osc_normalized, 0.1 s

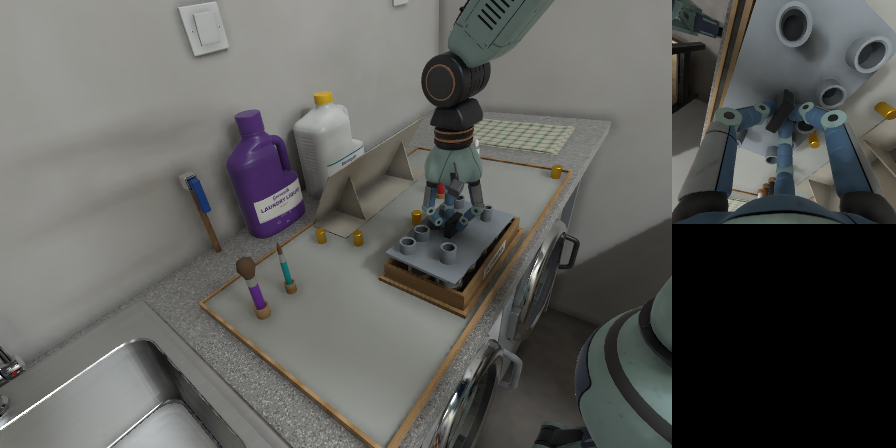R 332 -42 97, -1 1 -100, 100 -3 -1, 10, tips 0 -18 147, 8 7 144, -9 7 144. Base. Camera 96 469 475, 61 -58 -55, -75 -65 -15

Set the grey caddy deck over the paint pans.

[-0.002, -0.006, -0.003, -0.004, -0.002, 0.008, 1.00, 0.000, 0.000, 0.000, 0.000, 0.000, 0.000, 0.000, 0.000, 0.000, 0.000, 0.000, 0.000]
